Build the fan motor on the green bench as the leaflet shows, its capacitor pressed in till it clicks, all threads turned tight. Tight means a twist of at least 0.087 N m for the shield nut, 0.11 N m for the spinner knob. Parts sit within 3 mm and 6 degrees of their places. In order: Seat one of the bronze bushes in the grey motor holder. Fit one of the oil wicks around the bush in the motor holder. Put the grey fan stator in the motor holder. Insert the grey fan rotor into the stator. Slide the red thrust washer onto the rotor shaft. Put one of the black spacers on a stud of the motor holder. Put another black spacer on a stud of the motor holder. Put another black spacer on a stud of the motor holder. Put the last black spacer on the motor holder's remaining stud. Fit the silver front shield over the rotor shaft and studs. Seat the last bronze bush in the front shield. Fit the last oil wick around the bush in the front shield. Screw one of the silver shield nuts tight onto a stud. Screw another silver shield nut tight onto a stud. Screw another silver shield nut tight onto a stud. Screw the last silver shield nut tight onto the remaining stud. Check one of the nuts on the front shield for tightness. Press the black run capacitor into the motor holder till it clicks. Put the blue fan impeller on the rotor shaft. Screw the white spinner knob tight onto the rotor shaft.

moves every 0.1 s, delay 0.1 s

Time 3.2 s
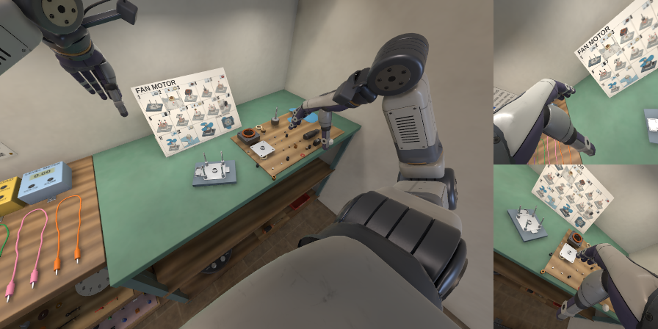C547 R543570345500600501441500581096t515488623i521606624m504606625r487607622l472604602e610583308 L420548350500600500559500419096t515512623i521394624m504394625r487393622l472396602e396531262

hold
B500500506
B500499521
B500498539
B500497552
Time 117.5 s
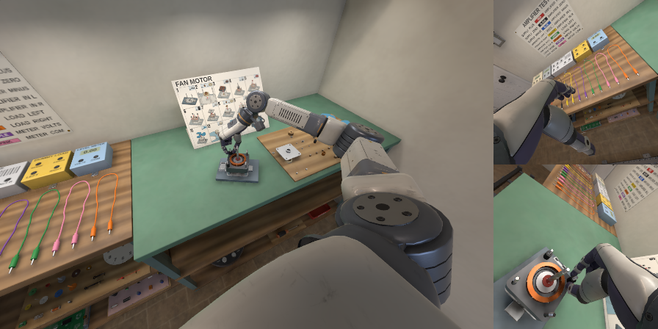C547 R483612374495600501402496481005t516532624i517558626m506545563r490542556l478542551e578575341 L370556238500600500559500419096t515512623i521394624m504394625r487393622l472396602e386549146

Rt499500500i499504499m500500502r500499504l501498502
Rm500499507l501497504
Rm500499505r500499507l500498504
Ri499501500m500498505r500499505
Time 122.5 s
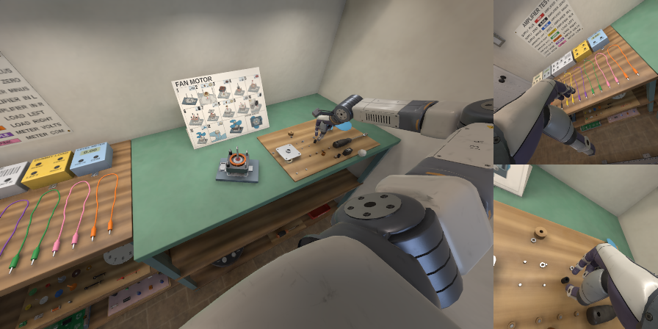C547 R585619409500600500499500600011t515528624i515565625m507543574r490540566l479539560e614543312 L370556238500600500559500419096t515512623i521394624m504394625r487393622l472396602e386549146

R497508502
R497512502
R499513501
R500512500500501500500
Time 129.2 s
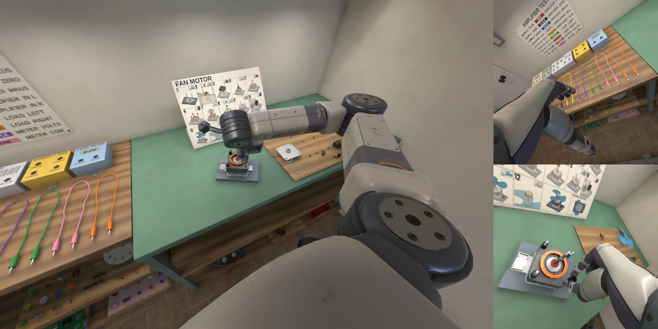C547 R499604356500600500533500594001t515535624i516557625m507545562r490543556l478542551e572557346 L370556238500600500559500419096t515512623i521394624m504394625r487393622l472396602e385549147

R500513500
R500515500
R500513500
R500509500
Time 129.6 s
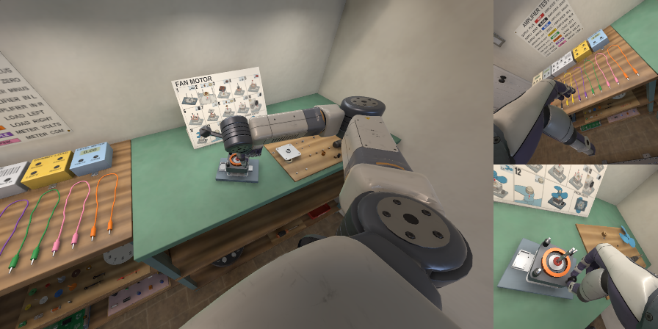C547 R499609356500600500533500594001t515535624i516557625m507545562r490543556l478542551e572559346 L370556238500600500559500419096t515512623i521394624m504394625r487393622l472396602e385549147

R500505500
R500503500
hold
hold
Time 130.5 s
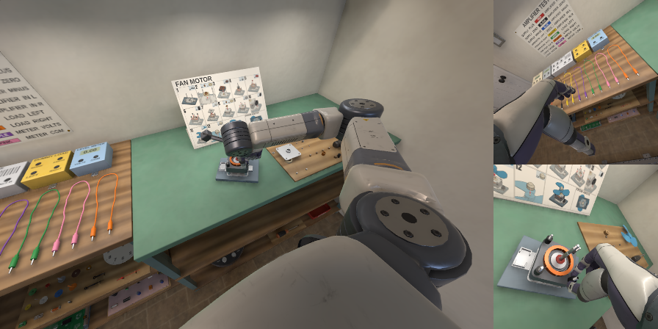C547 R499611356500600500533500594002t515534624i516558625m507545562r490543556l478542551e572560346 L370556238500600500559500419096t515512623i521394624m504394625r487393622l472396602e385549147

hold
hold
Ri499502500m500500502r500499502l500499503
Rt500499500i499502500m500499507r500498506
Rm500499505r500499505l501497504
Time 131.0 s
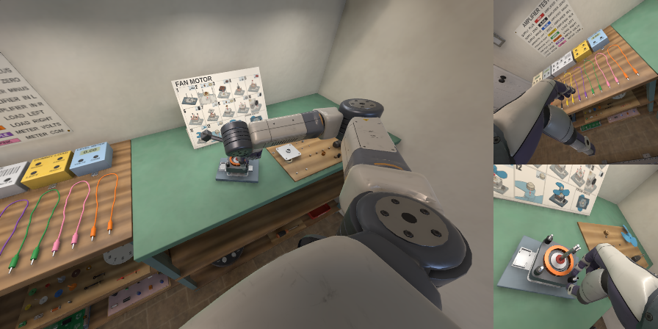C547 R499611356500600500533500594007t515531624i516562625m507545563r490543556l478541552e572560346 L370556238500600500559500419096t515512623i521394624m504394625r487393622l472396602e385549147

Rm499499508r500499503l501498503
R500499500r500498503l501499503
R500496500m499500505r500498504
R500490500m500500502r500499503l500500502
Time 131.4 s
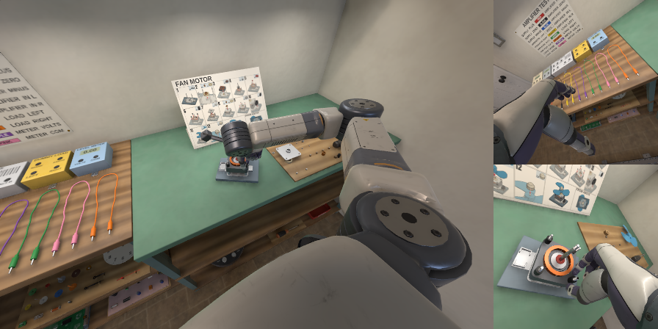C547 R499611356500600500533500594008t515530624i515564625m506543571r490541562l479539556e572560346 L370556238500600500559500419096t515512623i521394624m504394625r487393622l472396602e385549147

R500483500m500500502r500500502l500500502
R500478500e500487501
R500477500r500501501e498483501
R500480500e499482501
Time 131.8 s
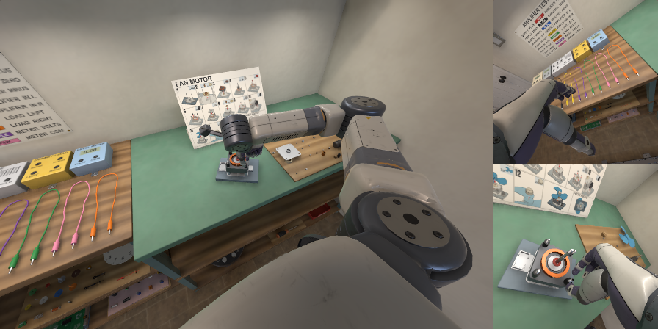C547 R499606356500600500533500594008t515530624i515564625m506543574r490539565l479539559e572557346 L370556238500600500559500419096t515512623i521394624m504394625r487393622l472396602e385549147

R500485500e499486501
R500491500e500491500
Re501495500
hold
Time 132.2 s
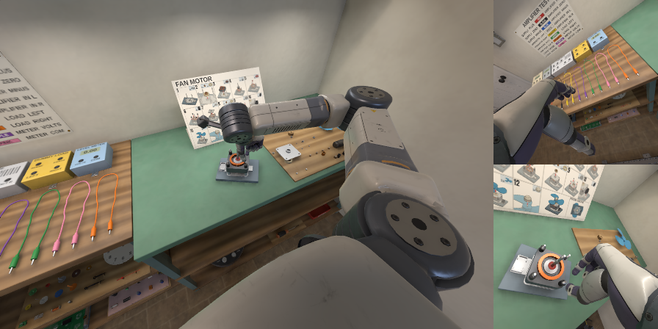C547 R499600356500600500533500594008t515530624i515564625m506543574r490540566l479539559e572552346 L370556238500600500559500419096t515512623i521394624m504394625r487393622l472396602e385549146

hold
R502497500t500498500i500502500
R504493501
R511490503500498500500
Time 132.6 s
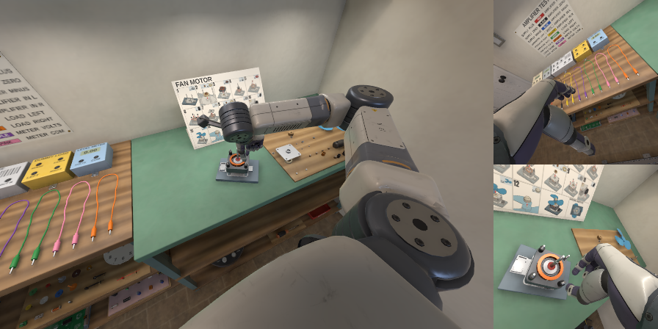C547 R499600356500600500533500594009t515529624i515564625m506543574r490540566l479539559e573552346 L370556238500600500559500419096t515512623i521394624m504394625r487393622l472396602e386549146

R520490506500496500500
R535492509500494500500
R548495512500492500500
R560498515500491500500
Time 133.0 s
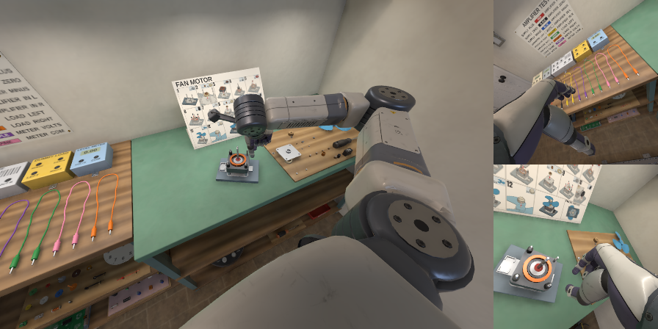C547 R508596359500600500528500596011t515528624i515565625m506543574r490540566l479539559e582551342 L370556238500600500559500419096t515512623i521394624m504394625r487393622l472396602e386549146

R565501517500490500500
R568503518500489500500
R568504518501488500500e558505429
R568505518501488500500e547507429 Le497504503
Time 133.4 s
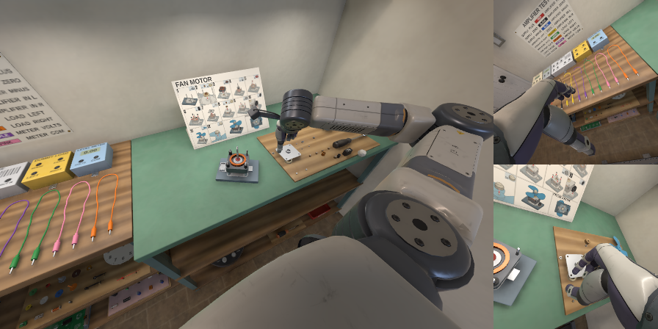C547 R533597365500600499515501599011t515528624i515565625m506543574r490540566l479539559e607552322 L370556238500600500559500419096t515512623i521394624m504394625r487393622l472396602e386549146

R568506518500489501500e537506431
R569507518500489501500e528506436
R568509517500489500500
R568510518501489500500
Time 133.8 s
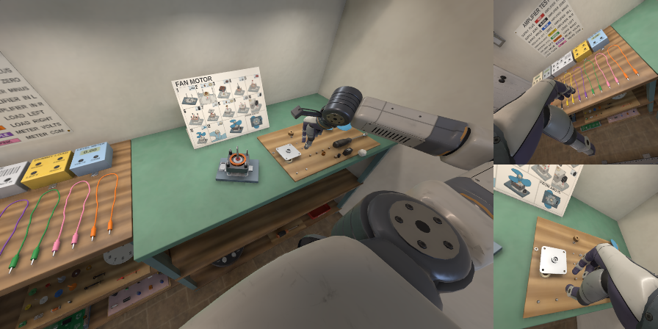C547 R558599372500600499500501600011t515528624i515565625m506543574r490540566l479539559e622554296 L370556238500600500559500419096t515512623i521394624m504394625r487393622l472396602e385549147

R568511518501489500500
R568514518501489500500e506504471
R566517517500489500500e503506483
R560523516500489500500
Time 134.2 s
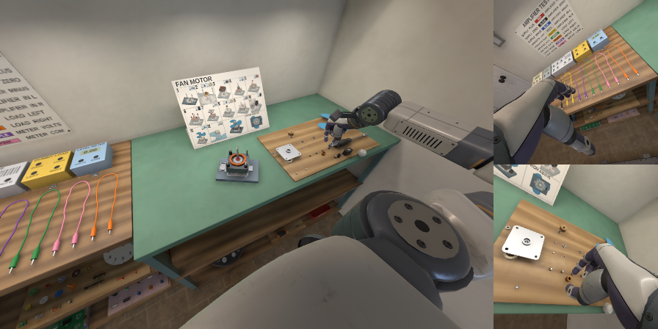C547 R584604378500600500486500599011t515528624i515565625m506543574r490540566l479539559e626554282 L370556238500600500559500419096t515512623i521394624m504394625r487393622l472396602e385550147

R552527514501491500500
R537528510501493499500
R523526506501496499500
R510521503
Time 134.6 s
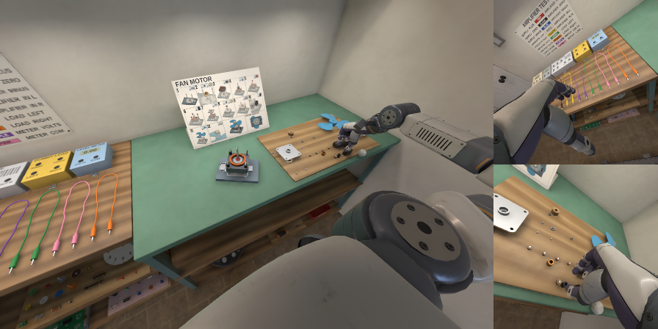C547 R602613383500600500475500597011t515528624i515565625m506543574r490540566l479539559e626556280 L370556238500600500559500419096t515512623i521394624m504394625r487393622l472396602e385549146

R504516501500499500500
R501510500
R501506500
hold
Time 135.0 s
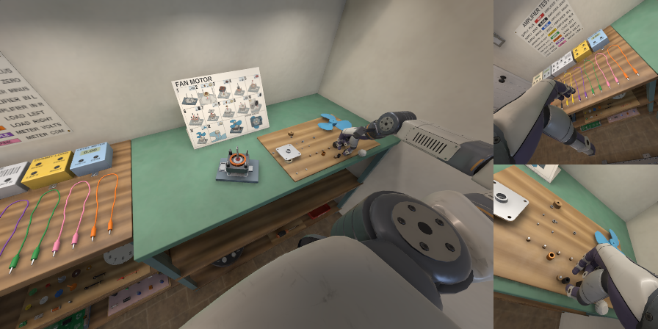C547 R604619383500600500474500596011t515528624i515565625m506543574r490540566l479539559e626557281 L370556238500600500559500419096t515512623i521394624m504394625r487393622l472396602e385549146

hold
hold
R498504501500495500500
R498508502501491500500
R498513502501491500500
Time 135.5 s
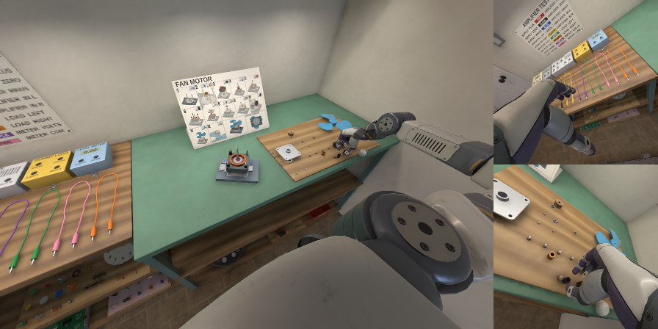C547 R603620384500600500470500595011t515528624i515565625m506543574r490540566l479539559e626557281 L370556238500600500559500419096t515512623i521394624m504394625r487393622l472396602e385549147

R499513501
R500512500
R500508500e499505503
R500505500
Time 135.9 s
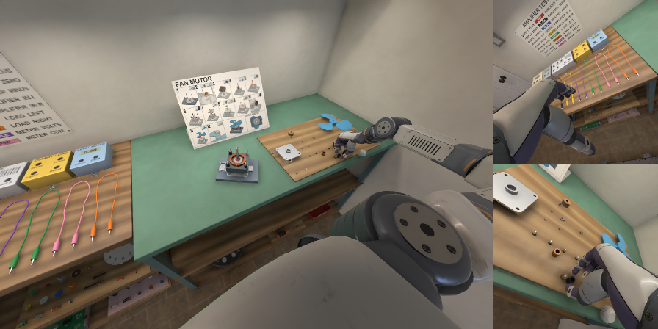C547 R603625384500600501465499594011t515528624i515565625m506543574r490540566l479539559e625558283 L370556238500600500559500419096t515512623i521394624m504394625r487393622l472396602e385549146

R500503500
hold
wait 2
Rt500505500i500496500
hold
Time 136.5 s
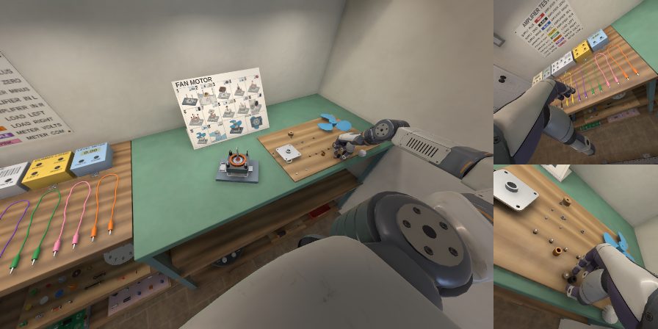C547 R603626384500600501465499594011t515528624i515565625m506543574r490540566l479539559e625560283 L370557238500600500559500419096t515512623i521394624m504394625r487393622l472396602e386549146

hold
Rt500504500i500496500
Rt500503500i500496500
Rt500503500i500496500
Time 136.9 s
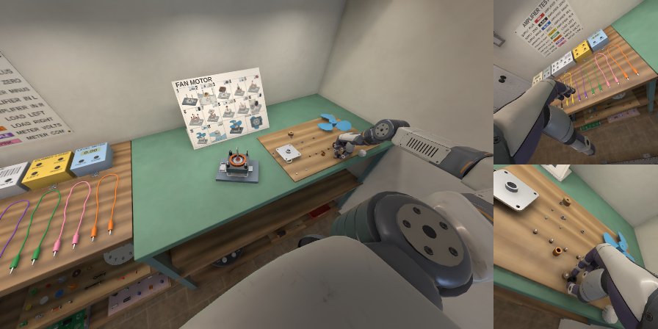C547 R603626384500600501465499594004t515533624i515561625m506543574r490540566l479539559e625560283 L370557238500600500559500419096t515512623i521394624m504394625r487393622l472396602e386549146

Ri500499500
Rt501503499i501496499
Rt501508497i501492497m500500497r500500498l500501498
Rt501511496i502489496r500500497l501500497
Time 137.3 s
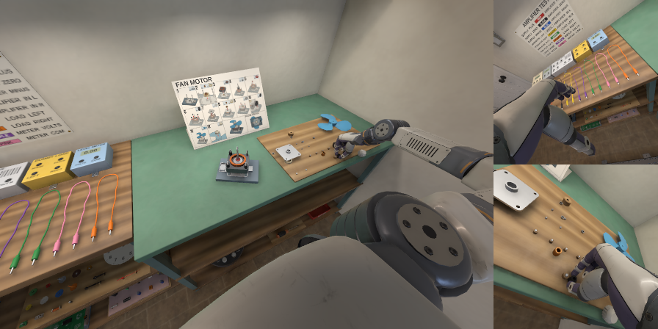C547 R603626384500600501465499594002t515535624i516559626m506543574r490540566l479539559e625560283 L370557238500600500559500419096t515512623i521394624m504394625r487393622l472396602e386549146

Rm500500497l501501497
Rm500500497r500500497l501501498
Rm500500497r500500497l500500498
Rm500500497l500500498
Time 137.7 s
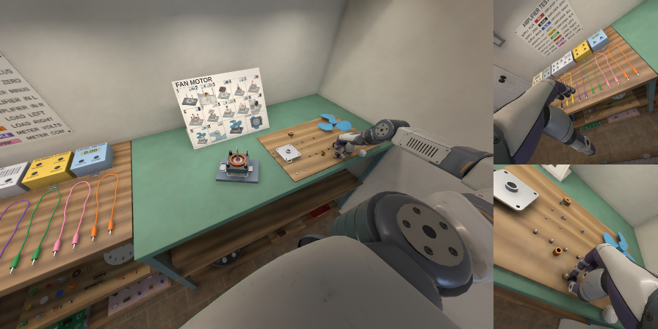C547 R603626384500600501465499594000t515536624i516558625m506543571r491540562l479540556e625560283 L370557238500600500559500419096t515512623i521394624m504394625r487393622l472396602e386549146

R500499500m500500497r500500497l500500498
R500497500
R500494500m500500497r499501497l500501498
R500490500
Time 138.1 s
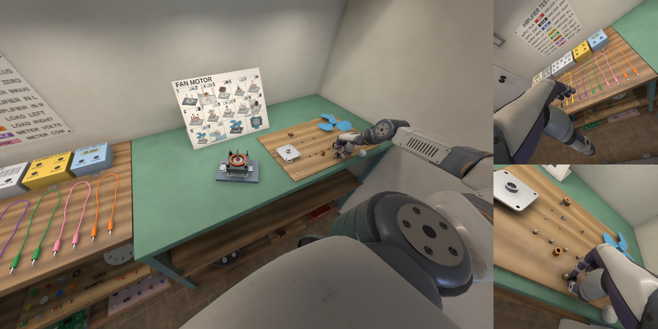C547 R603626384500600501465499594000t515536624i516558625m506544567r491540559l479540554e625560283 L370557238500600500559500419096t515512623i521394624m504394625r487393622l472396602e386549146

R497484500m500500497l500501498
R494477499
R483470498t502510497m500501498r500501499
R469466497499500500500
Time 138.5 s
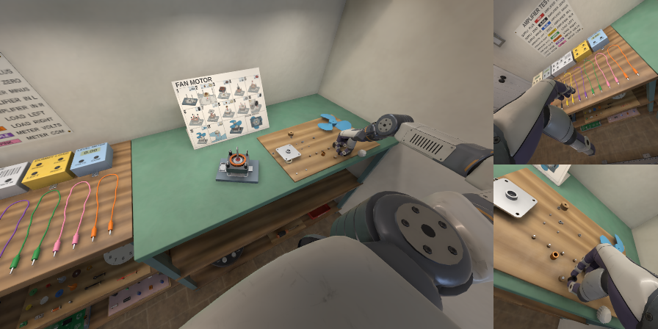C547 R602620384500600501465499594000t515536624i516558625m506544564r490541557l478541552e626559282 L370556238500600500559500419096t515512623i521394624m504394625r487393622l472396602e386549146

R453467495e500493504
R443472494e498495511
R437478493r500502499e497496515
R436483493e495497520
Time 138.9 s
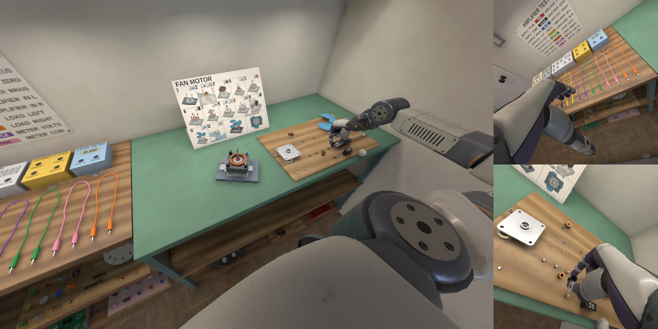C547 R587607382500600500465500594001t515536624i516558625m506545563r490542556l478541551e626555283 L370556238500600500559500419096t515512623i521394624m504394625r487393622l472396602e385549147

R434487493e494497525
R433489493e491498531
R434491493
R433491493
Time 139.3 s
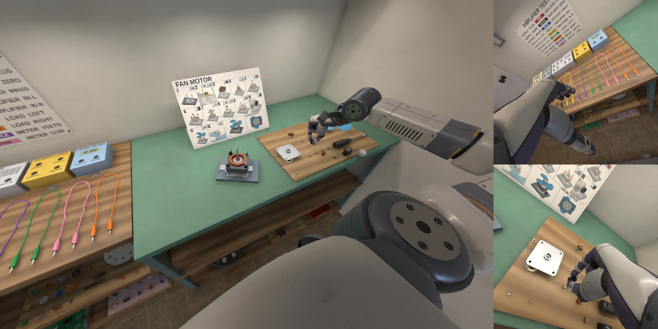C547 R563602380500600500465500594001t515536624i516558625m506545563r490543556l478541551e623554292 L370556238500600500559500419096t515512623i521394624m504394625r487393622l472396602e385549147

R433492493
R433493492
R433495492
R432496492
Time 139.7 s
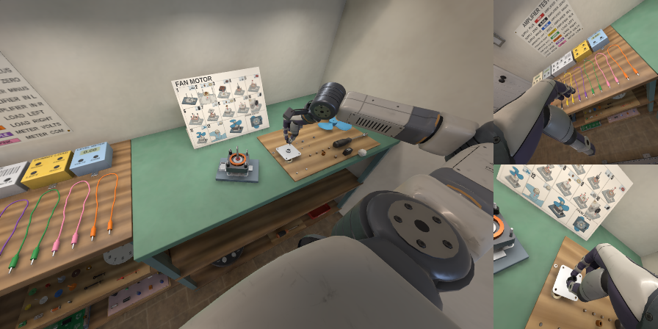C547 R537599377500600500465500594001t515536624i516558625m506545563r490543556l478541551e616553309 L370556238500600500559500419096t515512623i521394624m504394625r487393622l472396602e385549147

R435498493
R438499493
R447503494e460495538 Le501500500
R458506495
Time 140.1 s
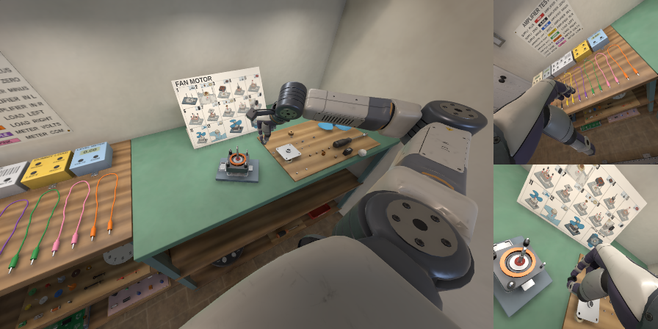C547 R513598374500600500465500594001t515536624i516558625m506545563r490543556l478541551e602552327 L370556238500600500559500419096t515512623i521394624m504394625r487393622l472396602e385549147

R474509497
R486511498
R494510499
R498507500
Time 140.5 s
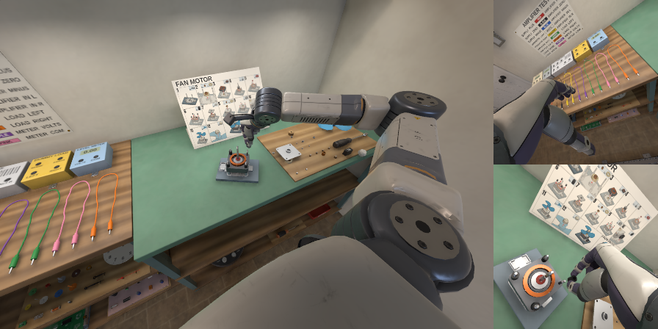C547 R501601373500600500465500594001t515536624i516558625m506545563r490543556l478541551e592551335 L370556238500600500559500419096t515512623i521394624m504394625r487393622l472396602e385550147

R500504500
hold
hold
hold
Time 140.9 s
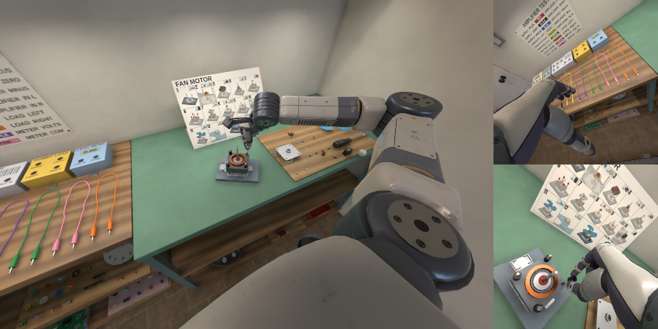C547 R500603373500600500465500594001t515536624i516558625m506545563r490543556l478541551e592552336 L370556238500600500559500419096t515512623i521394624m504394625r487393622l472396602e385550147

R501502500503500501500
R501504499505500502500
R501505498
R501504499502500501500
R500504500
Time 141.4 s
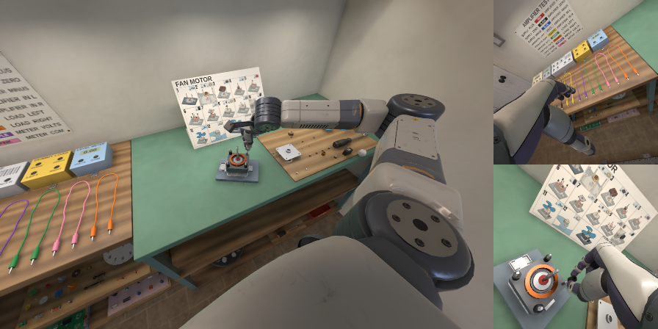C547 R500604373498600504465495593001t515536624i516558625m506545563r490543556l478541551e593552335 L370556238500600500559500419096t515512623i521394624m504394625r487393622l472396602e385550147

R500504500
R500505500
R500507500
R500512500
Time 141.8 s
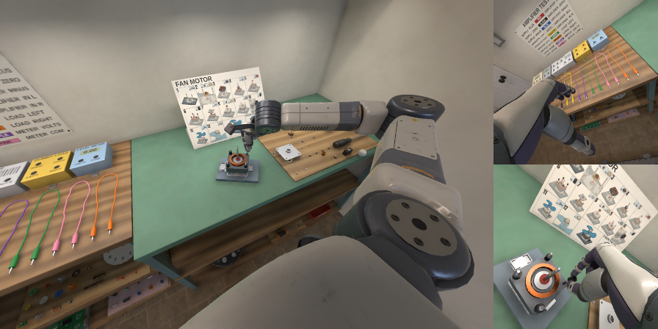C547 R500605373498600505465495593001t515536624i516558625m506545563r490543556l478541551e593553335 L370556238500600500559500419096t515512623i521394624m504394625r487393622l472396602e385550147

R500515500
R500514500
R500510500
R500506500
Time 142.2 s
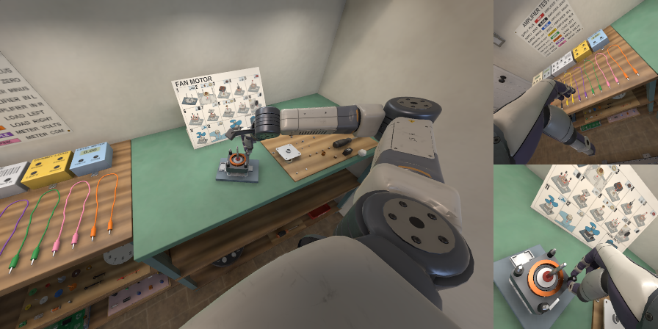C547 R500610373498600505465495593001t515536624i516558625m506545563r490543556l478541551e593554335 L370556238500600500559500419096t515512623i521394624m504394625r487393622l472396602e385550147

hold
hold
hold
Rt502508498i501493498
Rt500503499i500498499
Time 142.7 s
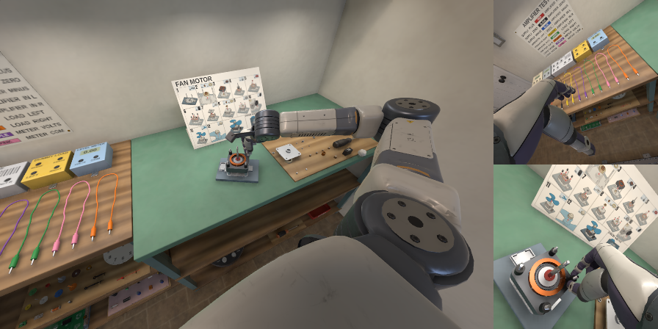C547 R500612373498600505465495593001t515536624i516558625m506545563r490543556l478541551e593554335 L370556238500600500559500419096t515512623i521394624m504394625r487393622l472396602e385550147

Rt500499500i500501500
Rt500497500i500503500
R500501500t500497500i500503500
hold
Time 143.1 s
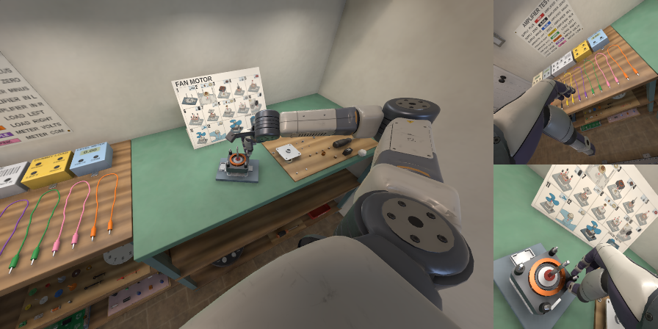C547 R500612373498600505465495593003t515534624i516560625m506545563r490543556l478541551e593554335 L370556238500600500559500419096t515512623i521394624m504394625r487393622l472396602e385550147

Rt500498500m500500502r500499502l500499502
Rt500498500i499501500m500498504l500499504
hold
Rm500499503r500500502l501499502
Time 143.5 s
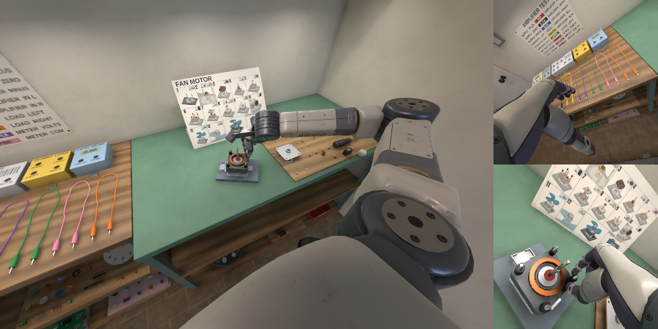C547 R500612373498600505465495593006t515532624i516562625m506544565r490542557l478541553e593554335 L370556238500600500559500419096t515512623i521394624m504394625r487393622l472396602e385550147

R500499500
R500497500r500500502
R500492500m500500502l500500501
R500485500i500501500m500501504r500500502l500500502
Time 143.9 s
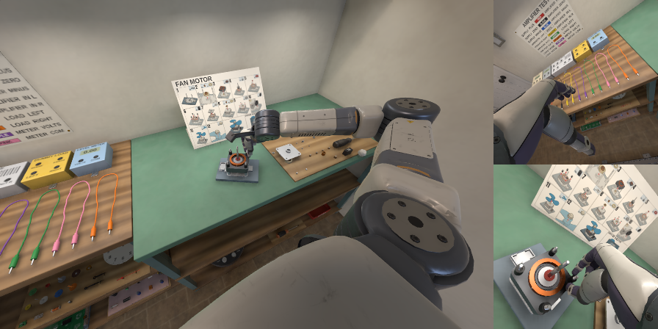C547 R500611373498600505465495593007t515531624i515563625m507543567r490542560l479540555e593554335 L370556238500600500559500419096t515512623i521394624m504394625r487393622l472396602e385550147

R500478500m500500505r500500503l500500503
R499475500m500501504r500500502l500500502
R500477500r500500502l500500502
R500484500t500499500m500500502r500500502
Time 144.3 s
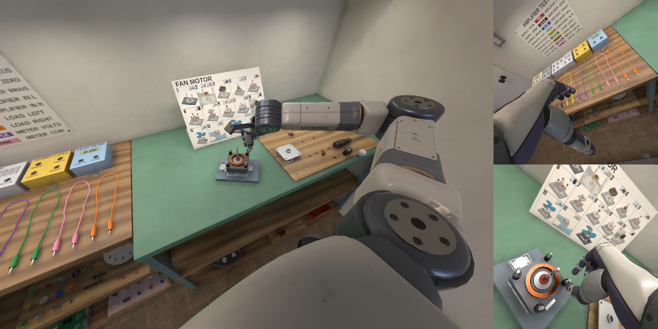C547 R500603373498600505465495593008t515531624i515564625m507543572r490542562l478540558e593553335 L370556238500600500559500419096t515512623i521394624m504394625r487393622l472396602e385550147

R500490500
Rr500499501l501500501
R500498500r500499501
hold
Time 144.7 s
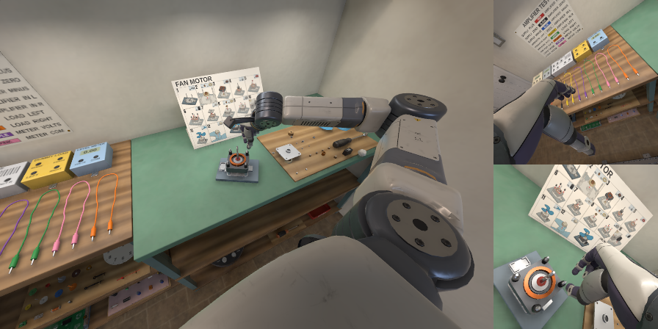C547 R500600373498600505465495593009t515530624i515564625m507543574r490541565l479539559e593552335 L370556238500600500559500419096t515512623i521394624m504394625r487393622l472396602e385550147

Rr500499501
hold
Rt500499501i500502501m499501501
Rt500490503i500512503m499501510
Rt500475502i502526502m498514534
Rt500465499i505533499m498544548r500500501
Rt500468497i507529497m499558540
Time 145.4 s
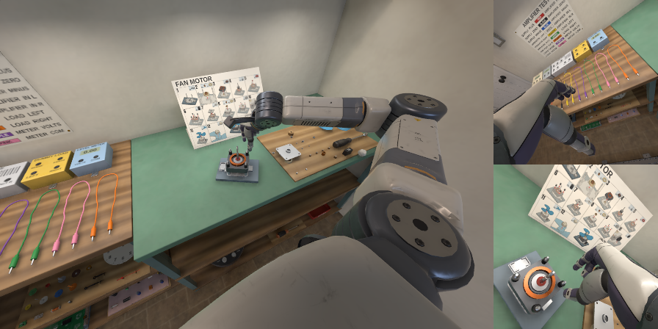C547 R500600373498600505465495593035t515515627i516582628m505547596r490541565l479539559e593552335 L370556238500600500559500419096t515512623i521394624m504394625r487393622l472396602e385550147

Ri506518496m502545518
Rt500491498i504508498m502524502
Rm502511499
hold
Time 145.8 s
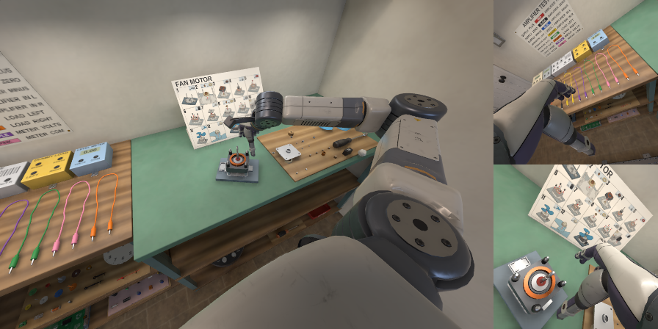C547 R500600373498600505465495593096t515489623i523604625m506601625r490541566l479539559e593552335 L370556238500600500559500419096t515512623i521394624m504394625r487393622l472396602e385550147

Rt500501500i501500500m500502500
R500497500m500499500
R501493501
R506490503
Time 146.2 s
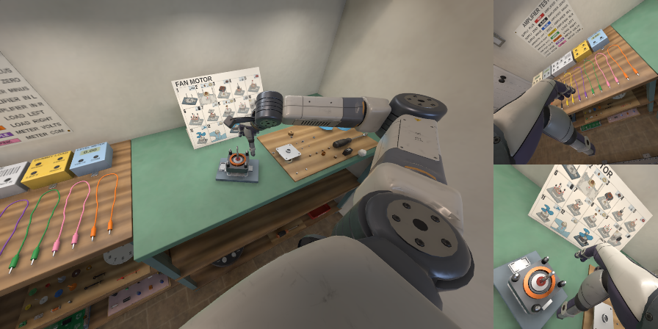C547 R500599373498600505465495593096t515490623i524604625m506605625r490541566l479539559e593552335 L370556238500600500559500419096t515512623i521394624m504394625r487393622l472396602e385550147

R514488505500499500500
R527491509499498499500i500501500
R539495513
R551502517498498499500
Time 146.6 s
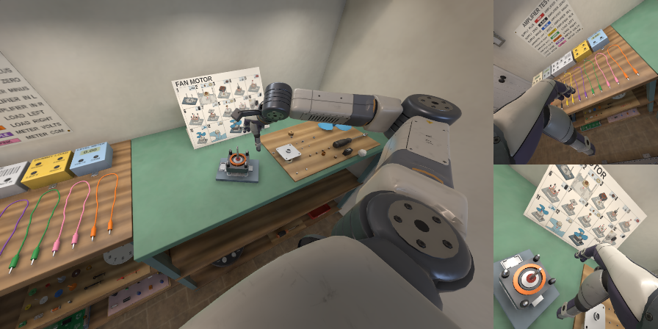C547 R507595375499600504463496593096t515490623i524604625m506605625r490541566l479539559e597551332 L370556238500600500559500419096t515512623i521394624m504394625r487393622l472396602e385550147

R557508519498497500500
R562513521498497499500
R561517521499497499500
R556524519499497499500e521502471
